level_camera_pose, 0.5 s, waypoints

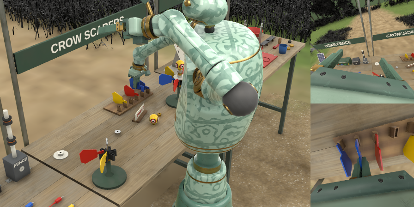R -110 1153 2158, -13 99 10, -60 0 -80, 3. L -124 485 1252, -83 32 46, 56 42 71, 110. Base. Camera 1221, 0 51 86, 100 0 0
R472788789487599510440500420003 L469621563417532546556542571110 B500500500

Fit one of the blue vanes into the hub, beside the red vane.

R469768774487599509440500420000
